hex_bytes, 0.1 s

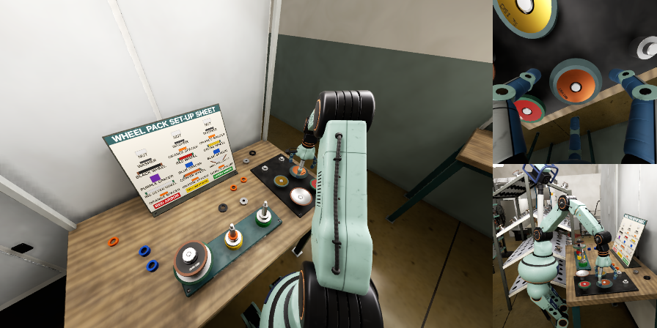R 287 617 617, 0 100 0, 40 0 92, 114, tips 0 -65 147, 56 33 147, -56 32 146. Base. Head -36 44. Camera 1536, 0 69 72, 100 0 0

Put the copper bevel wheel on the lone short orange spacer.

8017FF8138008008004218008667FF7C97D780183D7DC803800800800800800
